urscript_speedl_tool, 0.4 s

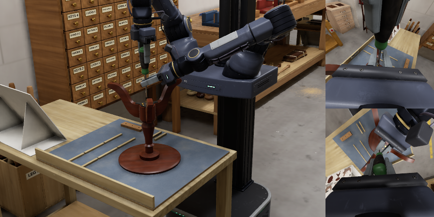R -80 427 1576, 1 100 1, 48 1 -88, 29. L -84 521 1579, -89 42 17, 18 -2 98, 16. Base. Camera 848, -1 37 93, 100 3 0

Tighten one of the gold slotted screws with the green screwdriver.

speedl(in_tool([-0.005, -0.004, 0.001, -0.02, -0.01, 2.02]), a=5) # right
rq_move(253) # right
speedl(in_tool([0.000, 0.000, 0.000, 0.00, 0.00, 0.00]), a=5) # left
rq_move(218) # left
set_base([0.000, 0.000, 0.000])
